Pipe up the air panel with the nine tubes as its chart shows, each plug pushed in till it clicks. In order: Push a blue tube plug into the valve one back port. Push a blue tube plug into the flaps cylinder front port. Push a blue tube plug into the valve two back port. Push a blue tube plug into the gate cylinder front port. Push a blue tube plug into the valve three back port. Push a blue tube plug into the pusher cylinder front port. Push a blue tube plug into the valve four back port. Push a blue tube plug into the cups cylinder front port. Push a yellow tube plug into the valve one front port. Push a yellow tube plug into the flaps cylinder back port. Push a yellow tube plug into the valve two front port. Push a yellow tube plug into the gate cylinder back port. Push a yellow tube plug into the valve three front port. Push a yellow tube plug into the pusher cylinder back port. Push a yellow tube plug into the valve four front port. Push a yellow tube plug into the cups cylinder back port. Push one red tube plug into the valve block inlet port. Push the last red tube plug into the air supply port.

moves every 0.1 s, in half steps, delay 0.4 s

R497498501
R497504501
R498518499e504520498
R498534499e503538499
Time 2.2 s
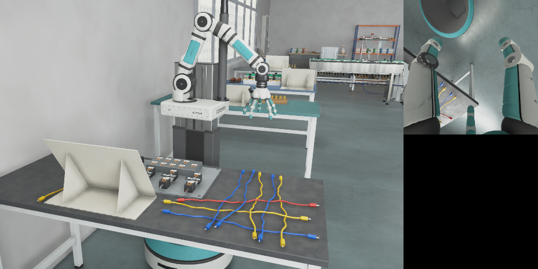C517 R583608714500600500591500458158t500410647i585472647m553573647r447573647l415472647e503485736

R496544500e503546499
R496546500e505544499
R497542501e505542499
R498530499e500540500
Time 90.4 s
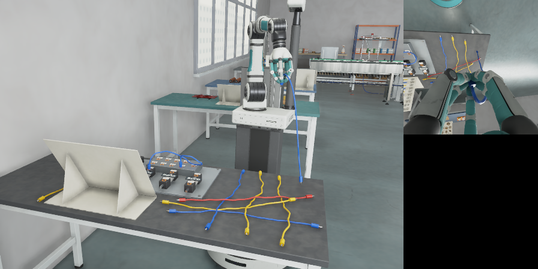C517 R591552654509596475536473411011t500488645i511496646m509511645r491511645l489497646e576495774

B479468500
B484477500
B491486500
hold
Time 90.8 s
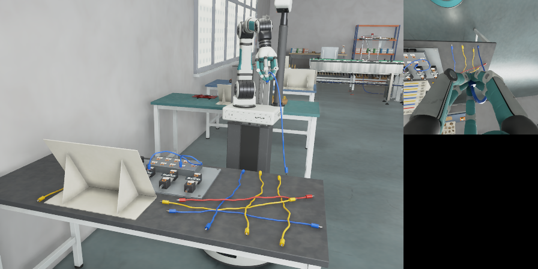C517 R579552674508596474536473411011t500488645i511496646m509511645r491511645l489497646e564495793

hold
hold
hold
hold
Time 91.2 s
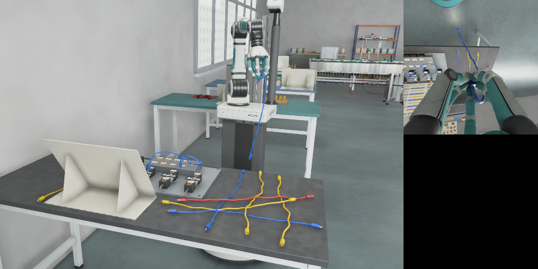C517 R573552684509596474536473411011t500488645i511496646m509511645r491511645l489497646e559495801

hold
hold
hold
hold
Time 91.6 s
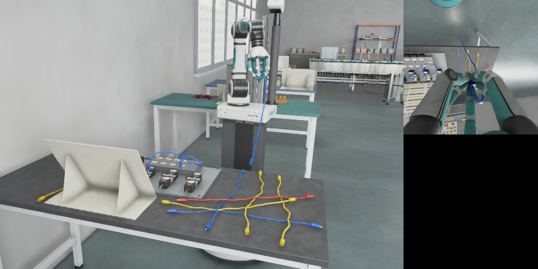C517 R574552683508596475536473411011t500488645i511496646m509511645r491511645l489497646e560495800

R476514502498486496500
R450530503495470493500
R428542509493462492500
R414550520492458490500
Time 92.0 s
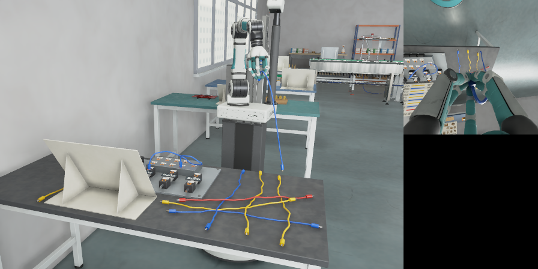C517 R574552683508596475536473411011t500488645i511496646m509511645r491511645l489497646e560495800

R407556532490456489500
R402566549489456491500
R400576564489460491500
R405584579488468493500
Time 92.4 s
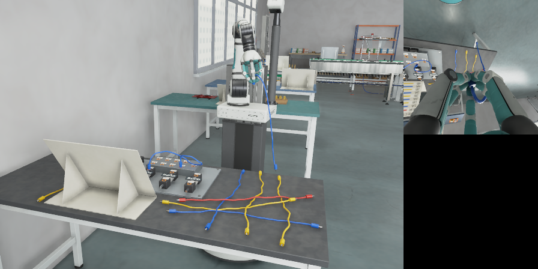C517 R562560684520595475554468422011t500488645i511496646m509511645r491511645l489497646e562495801

R410592579491474495500
R404598553494482499500
R395600522
R388602506
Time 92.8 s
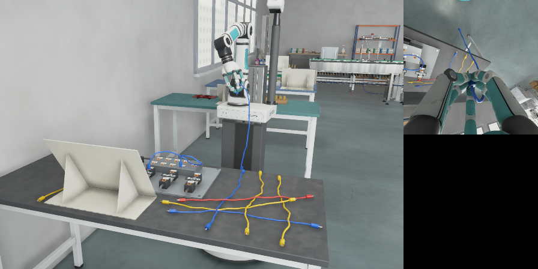C517 R541575696535590475571457445011t500488645i511496646m509511645r491511645l489497646e566495799

R388602502502498501500
R390602503
R390602503
R390602498
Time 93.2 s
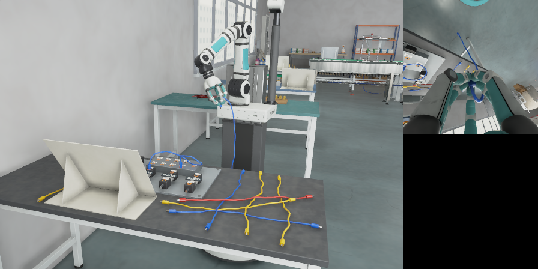C517 R520597705540588474575453454011t500488645i511496646m509511645r491511645l489497646e555495784

R394598487
R408586463
R424570435
R446550413
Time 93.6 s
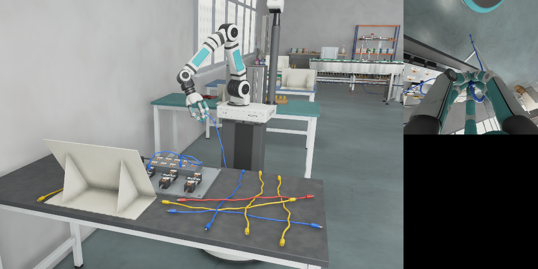C517 R496619706541588475575452455011t500488645i511496646m509511645r491511645l489497646e531503768

R466534399
R478522395
R481518394
R482516397i468510472m476477475r526476471l532510472
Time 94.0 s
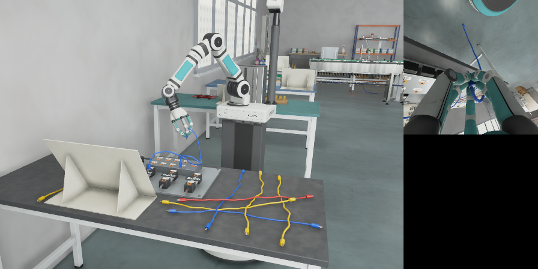C517 R476637696541588476575452455011t500488645i511496646m509511645r491511645l489497646e513517754

R484516400
R484512408
R484506417t500520485i468510473m480474475r519474475l532510473
R482500427
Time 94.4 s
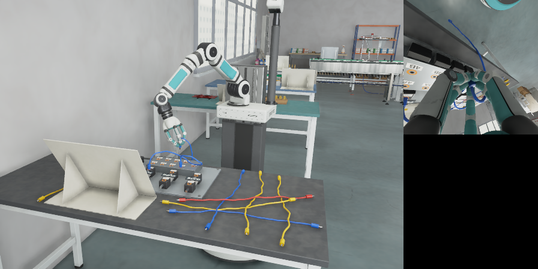C517 R470643674540588476576453454011t500488645i511496646m509511645r491511645l489497646e507530742

R482496436
R483494442
R486496452
R495498474
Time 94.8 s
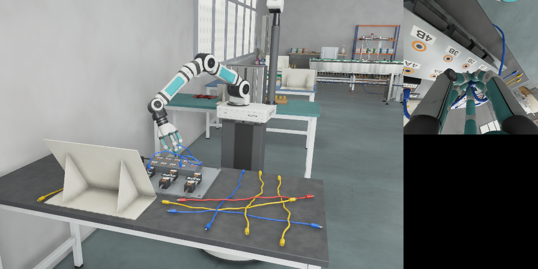C517 R466645654540588476576453454011t500488645i511496646m510511645r491511645l489497646e505544733

hold
hold
hold
R499498502
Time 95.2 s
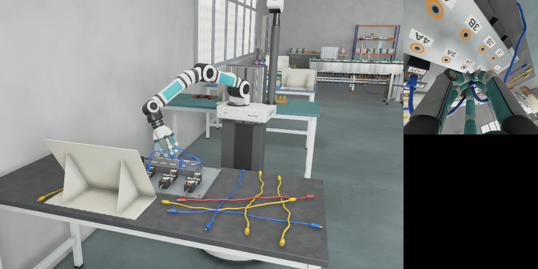C517 R462645642540589476576454455011t500488644i511496646m510511645r491511645l489497646e503555728

hold
hold
R502512501
R502526501502500501500
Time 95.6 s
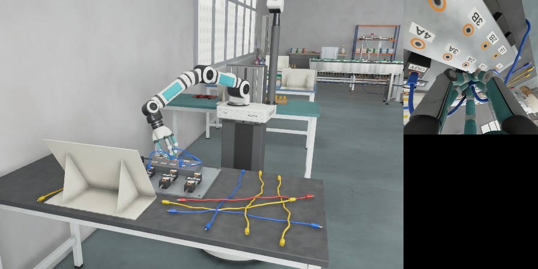C517 R463645642540588476576453455011t500488644i511496646m510511645r491511645l489497646e503555728

R502528501
R501522503
R501518503
R501516503
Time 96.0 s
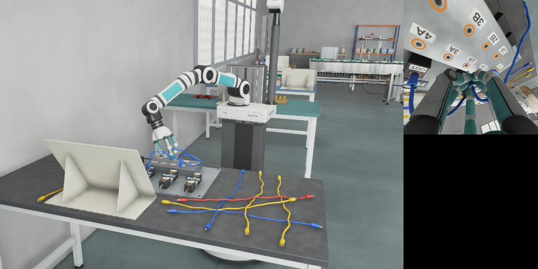C517 R462647642540589476576454455011t500488644i511496646m510511645r491511645l489497646e503557727

R501518503
hold
hold
hold
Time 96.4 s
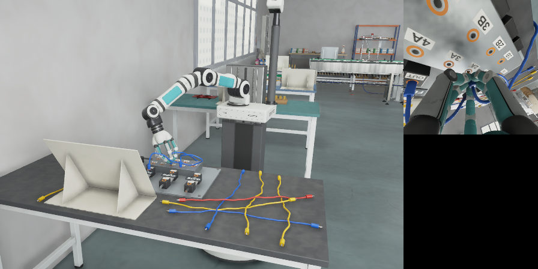C517 R462650642539589476576454455011t500489644i511497646m510511645r491511645l489497646e502559727

R502504504
R502490504
R501480503
R502474504
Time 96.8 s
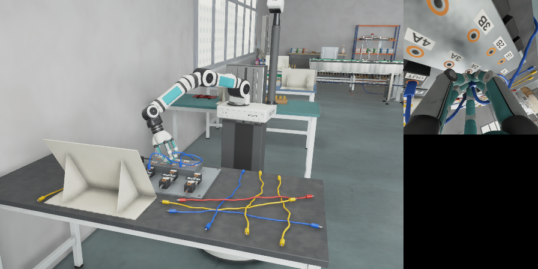C517 R462650642539589476576454455011t500489644i511497646m510511645r491511645l489498646e502559727

R502480504
hold
hold
hold
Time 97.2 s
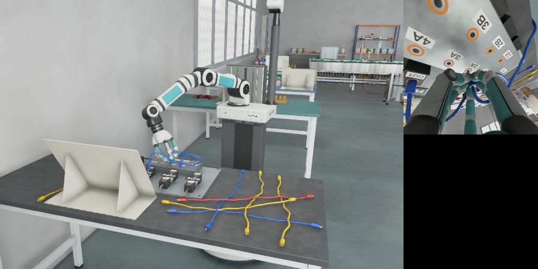C517 R462648642539589476576454454011t500489644i511496646m510511645r491511645l489497646e503556727

hold
hold
hold
hold
